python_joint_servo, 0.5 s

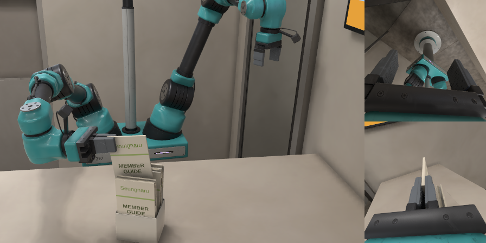R joints 3 55 36 79 69 87, 870 -155 270, 40 91 13, 92 -40 -3, 5. L joints 1 -2 95 -20 87 33, 419 454 340, -1 0 -100, 54 -84 0, 94. Camera 1820 -218 733, -89 23 -39, 24 97 2
right.servo_j([0.048, 0.959, 0.631, 1.374, 1.204, 1.515])
right.gripper.move(0.005)
left.servo_j([0.021, -0.026, 1.665, -0.350, 1.510, 0.577])
left.gripper.move(0.094)

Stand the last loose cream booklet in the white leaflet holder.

right.servo_j([0.051, 0.961, 0.679, 1.395, 1.189, 1.470])
right.gripper.move(0.006)
